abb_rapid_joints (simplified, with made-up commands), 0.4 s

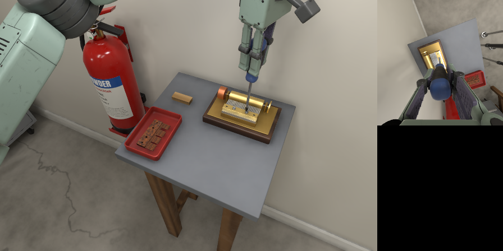R joints 20 114 83 67 70 105 42, 547 -489 225, 0 0 -100, -73 68 1, 28. Torso joints 616. Base. Camera 116 -397 547, 62 8 -78, 7 -100 -5
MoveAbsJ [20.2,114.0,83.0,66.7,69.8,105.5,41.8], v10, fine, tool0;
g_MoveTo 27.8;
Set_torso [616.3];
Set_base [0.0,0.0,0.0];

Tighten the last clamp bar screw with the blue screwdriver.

MoveAbsJ [20.5,117.2,87.7,66.1,65.6,102.9,-14.1], v50, fine, tool0;
g_MoveTo 0.0;
Set_torso [614.7];
